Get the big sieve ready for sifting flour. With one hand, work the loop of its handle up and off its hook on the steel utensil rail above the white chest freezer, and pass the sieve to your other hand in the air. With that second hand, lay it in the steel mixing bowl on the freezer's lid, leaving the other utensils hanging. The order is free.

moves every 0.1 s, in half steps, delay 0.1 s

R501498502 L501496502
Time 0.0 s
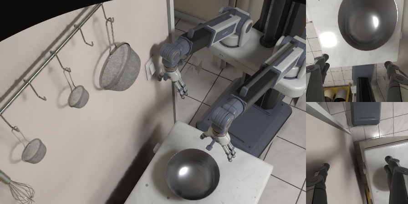C558 R497845486500600500576500435126t500425646i512574647m488574647e512794504 L542844409500600500424500565126t500575645i512426647m488426647e558792426

R501494502 L501494502
R501482502e500484500 L501484502e500486500
R501468502e502470499 L501468502e500470500
R504456502e501458502 L502454503e500458500
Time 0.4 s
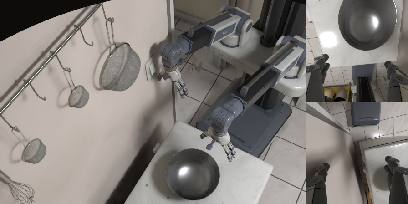C558 R497841486500600500576500435126t500425646i512574647m488574647e512790504 L542841409500600500424500565126t500575645i512426647m488426647e557789426

R504446502e500450500 L502446503e500450500
R501440502e500444500 L501440502e500444500
R501448502e500452500 L501448502e499452498
R501456502e500460500 L501456502e500458500
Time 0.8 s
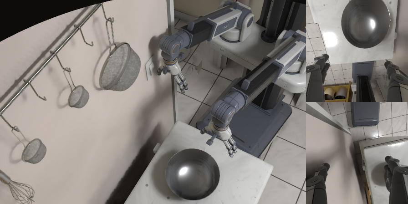C558 R497830486500600500576500435126t500425646i512574647m488574647e512780504 L542830409500600500424500565126t500575645i512426647m488426647e557778426

R501464502e500466500 L503464501e500466500
R501462502e500464500 L503462501e500464500
R501458502e502460499 L501456502e500458500
R501456502e500458500 L502454503e501456502
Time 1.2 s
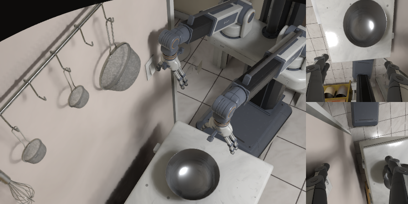C558 R497824486500600500576500435126t500425646i512574647m488574647e512774504 L542823408500600500424500565126t500575645i512426647m488426647e557773426

R502456503e501458502 L502454503e501456502
R502454503e502458499 L501456502e500458500
R501458502e500460500 L501458502e500460500
R501468502e500468500 L501466502e500468500
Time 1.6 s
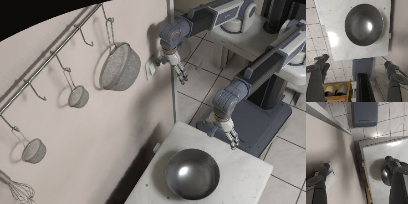C558 R497815486500600500576500435126t500425646i512574647m488574647e512765504 L542814409500600500424500565126t500575645i512426647m488426647e557764426

R503480501 L501480502
hold
hold
hold
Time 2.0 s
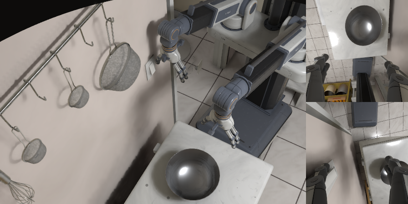C558 R497812486500600500576500435126t500425646i512574647m488574647e512761504 L542812409500600500424500565126t500575645i512426647m488426647e557760426

hold
R501496502498502501500t500501500i500499500m500499500
R497488499496512505500t500509500i500491500m500491500
R494478494492524510500t500512500i500488500m500488500
R491464487487538516500t500511500i500489500m500489500
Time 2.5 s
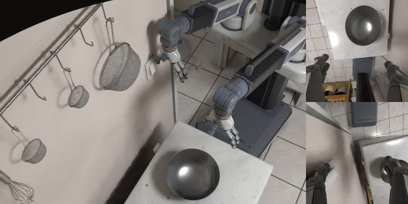C558 R496810486498600498572501431121t500430646i512568647m488568647e513759504 L542811409500600500424500565126t500575645i512426647m488426647e557759426

R488456482483548521500t500508499i500490499m500490499
R486452483480552520500t500507500i500489500m500489500
R486452483476552518500t500506500i500489500m500489500
R488450482473550518500t500506500i500488500m500488500
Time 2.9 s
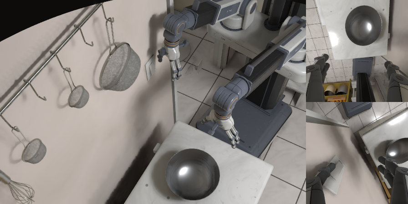C558 R493803482484598490549499413098t500441646i512556647m488556647e517755505 L542811409500600500424500565126t500575645i512426647m488426647e557759426

R488448482472550516500t500507500i500489500m500489500
R486446483469548515500t500508500i500489500m500489500
R486446483467548515500t500508500i500488500m500488500
R488446482466546513500t500509500i500488500m500488500
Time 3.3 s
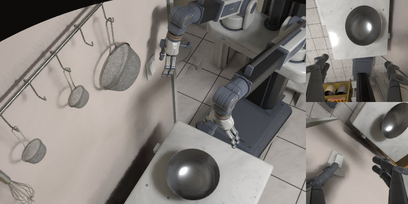C558 R489791477465591479512482402074t500450646i512541647m488541647e524748507 L542811409500600500424500565126t500575645i512426647m488426647e557759426

R488446482464546512500t500509500i500488500m500488500
R488444482462544511500t500509500i500495500m500495500
R489444483459542510500t500511500i500495500m500495500
R489442483455540508500t500512500
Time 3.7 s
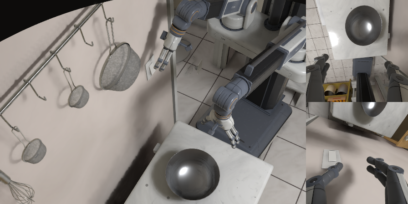C558 R486780473450581470483456412053t500460646i512530647m488530647e529744508 L542811409500600500424500565126t500575645i512426647m488426647e557759426

R489442483454538507500t500502499i500496499m500496499
R489442483452536508500t500511497i500489497m500489497
R491440482451534506500t500503499i500498499m500498499
R492438484449532503500t500512498i500493499m500493499
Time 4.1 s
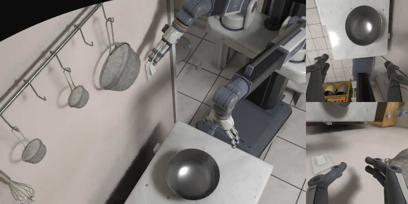C558 R483768468436566461465430438035t500471644i512523645m488523645e534742509 L542811409500600500424500565126t500575645i512426647m488426647e557759426

R491438482447530504500t500500501i500505501m500505501
R491438482446526502500
R492438484445524500500i500505501m500505501
R492436484443520502500t500498501
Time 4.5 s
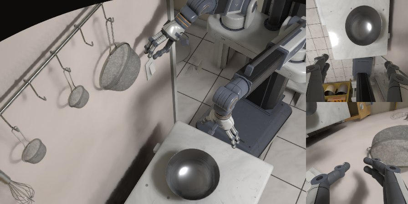C558 R481757465428551454457414472034t500474645i512525646m488525646e536741510 L542811409500600500424500565126t500575645i512426647m488426647e557759426

R492436484442518500500
R492436484441514498500
R493436486441512498500
R494436484440508497500
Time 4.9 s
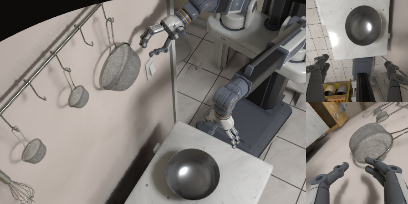C558 R478741460421528446456413519038t500472646i512526646m488526646e537740510 L542811409500600500424500565126t500575645i512426647m488426647e557759426

R493434483440506497500
R493434483440502497500
R494436484440498497500
R494436484439494495500
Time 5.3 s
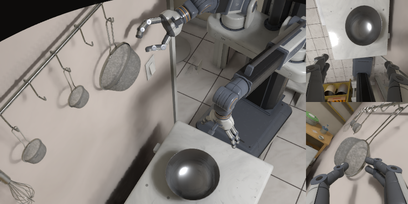C558 R477728456419506441454430555038t500472646i512526646m488526646e536739509 L542811409500600500424500565126t500575645i512426647m488426647e557759426

R494434484441492494500
R494434484442488493500
R494434484443484494500
R496438486445480493500
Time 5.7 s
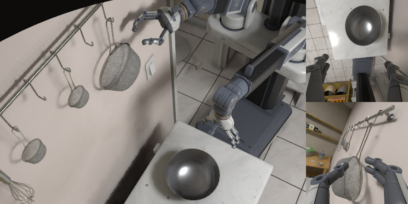C558 R475716453423487438448456574038t500472646i512526646m488526646e533739507 L542811409500600500424500565126t500575645i512426647m488426647e557759426

R496444486451480494500
R496454491461482495500
R497466492472486497500
R501480497484492498500
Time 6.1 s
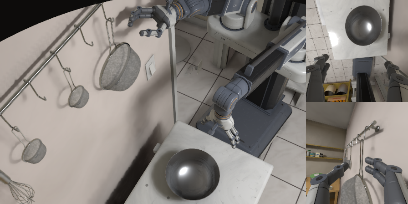C558 R474703449431467436435488575038t500472646i512526646m488526646e527738505 L542811409500600500424500565126t500575645i512426647m488426647e557759426

hold
hold
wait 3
R503494505
hold
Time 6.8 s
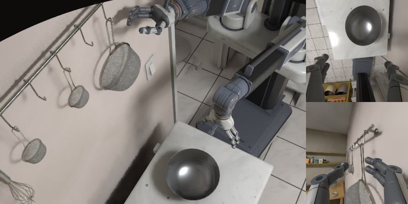C558 R474702449432464435434491574038t500472646i512526646m488526646e527738505 L542811409500600500424500565126t500575645i512426647m488426647e557759426

R503494505
hold
hold
hold
R484494494t500505500i500496500m500496500
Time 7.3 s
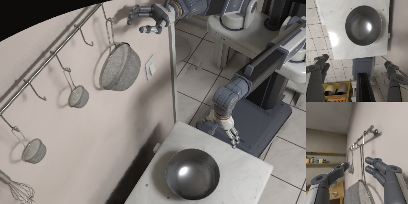C558 R474701449432464435434491574038t500472646i512526646m488526646e527738505 L542811409500600500424500565126t500575645i512426647m488426647e557759426

R466490484500502500500
R448488477t500505500i500496500m500496500
R445488474500502500500t500505500i500496500m500496500
R447486475500502500500t500505500i500496500m500496500
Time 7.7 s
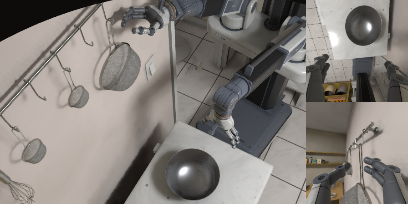C558 R468700446432465436434491575030t500477646i512523646m488523646e522736501 L542811409500600500424500565126t500575645i512426647m488426647e557759426

R456486477t500505500i500496500m500496500
R469486482t500505500i500496500m500496500
R480488487500502500500t500505500i500496500m500496500
R488492493t500505500i500496500m500496500
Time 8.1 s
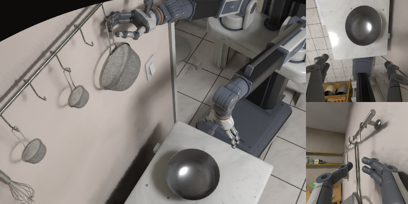C558 R457697440431465437435491576018t500483646i512518646m488518646e512733495 L542811409500600500424500565126t500575645i512426647m488426647e557759426

R495494496t500505500i500496500m500496500
Rt500505500i500496500m500496500
R501496502t500505500i500496500m500496500
Rt500505500i500496500m500496500
